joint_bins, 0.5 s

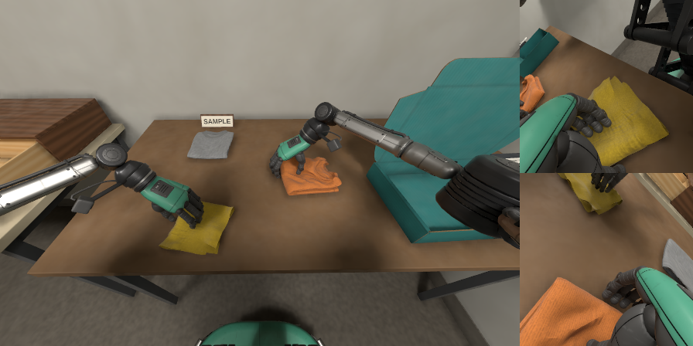R joints 84 30 -78 65 106 -73 -68, 583 -99 25, 1 -7 -100, -11 99 -7, 57, tips 15 11 125, 21 83 125, 4 83 125, -12 84 122, -27 86 109. L joints 60 70 -61 109 112 -73 -76, 404 213 19, 0 -3 -100, 26 97 -3, 52, tips 15 -13 124, 21 -80 125, 4 -80 125, -13 -81 121, -28 -83 109. Torso joints 202. Base. Head 0 35. Camera 164 0 451, 70 0 -71, 0 -100 0

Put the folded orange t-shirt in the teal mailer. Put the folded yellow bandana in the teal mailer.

126 127 128 126 127 129 126 151 128 128 128 128 128 128 128 128 128 128 128 128 128 128 128 126 127 127 126 127 130 126 139 128 128 128 128 128 128 128 128 128 128 128 128 128 128 128 128 128 128 128 128 128
